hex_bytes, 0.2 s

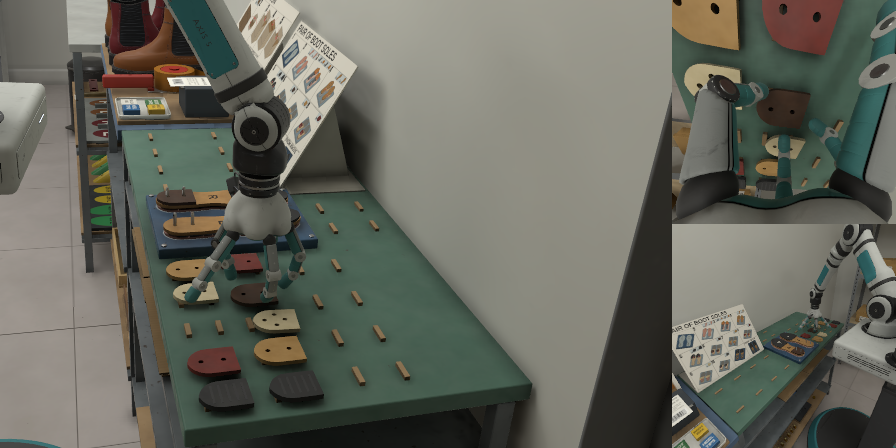R -76 605 1076, 0 100 0, 89 0 -45, 69, tips 0 -42 146, 112 -37 129, 25 34 147, -24 34 147, -113 -37 129. Base. Camera 641, 3 42 91, 100 -8 0

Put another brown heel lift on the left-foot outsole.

8017FA84F800800800914800800800800800800800800800800800800800800800800800800
